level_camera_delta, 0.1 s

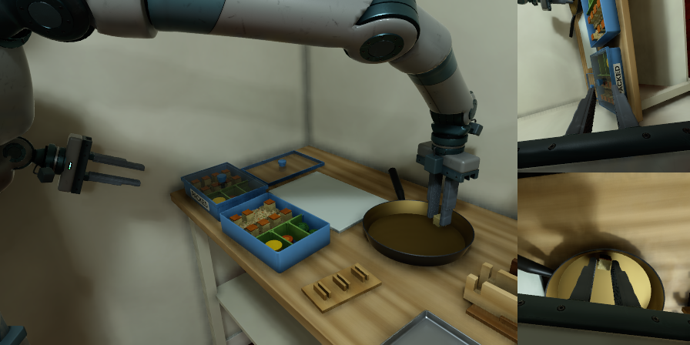R 378 483 746, 0 100 0, 33 0 -94, 28. L -338 355 840, 82 45 37, -39 89 -22, 30. Base. Camera 512, -4 41 91, 100 9 0

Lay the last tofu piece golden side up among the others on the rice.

R500500500500500500500 L500500500 B500500500
